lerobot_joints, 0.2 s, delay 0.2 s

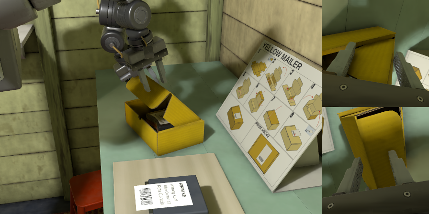R joints 108 1 -114 114 -65 -8 103, 476 -28 194, 28 3 -96, -95 -12 -28, 44. L joints 98 7 -124 119 -72 -35 106, 499 125 121, 50 6 -87, 86 -15 48, 64. Torso joints 762. Base. Camera 173 -901 571, 31 84 -44, 94 -35 -1
{"right_j1.pos": 108.3, "right_j2.pos": 1.1, "right_j3.pos": -114.4, "right_j4.pos": 113.6, "right_j5.pos": -65.0, "right_j6.pos": -8.4, "right_j7.pos": 103.1, "right_grip.pos": 40, "left_j1.pos": 97.9, "left_j2.pos": 6.6, "left_j3.pos": -124.4, "left_j4.pos": 119.2, "left_j5.pos": -71.6, "left_j6.pos": -35.1, "left_j7.pos": 105.8, "left_grip.pos": 58, "t1.pos": 762.0, "forward.pos": 0.0, "left.pos": 0.0, "turn_left.pos": 0.0}

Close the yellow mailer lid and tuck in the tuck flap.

{"right_j1.pos": 103.6, "right_j2.pos": -0.8, "right_j3.pos": -118.0, "right_j4.pos": 112.5, "right_j5.pos": -64.4, "right_j6.pos": -18.8, "right_j7.pos": 104.0, "right_grip.pos": 40, "left_j1.pos": 99.5, "left_j2.pos": 11.5, "left_j3.pos": -122.9, "left_j4.pos": 120.5, "left_j5.pos": -69.9, "left_j6.pos": -31.3, "left_j7.pos": 103.9, "left_grip.pos": 58, "t1.pos": 762.0, "forward.pos": 0.0, "left.pos": 0.0, "turn_left.pos": 0.0}
